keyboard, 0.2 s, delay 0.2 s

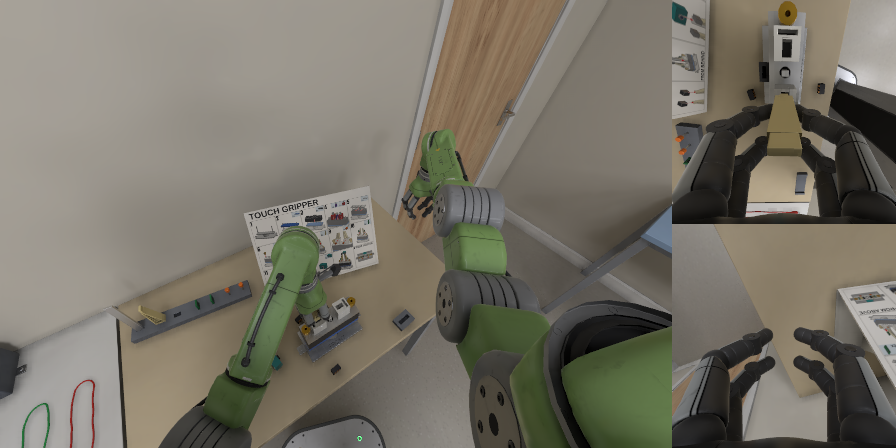R 279 618 623, 0 100 0, -98 0 -21, 22, tips 18 -19 146, 18 19 147, -18 19 146, -18 -19 146. L -63 617 264, 3 100 -1, 54 -3 -84, 13, tips 19 14 146, 18 -15 146, -18 -6 145, -18 4 145. Base. Camera 819, 0 74 67, 100 0 0

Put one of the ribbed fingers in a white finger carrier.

R> x1 L> a3 f1 w1 k3 l5 x13
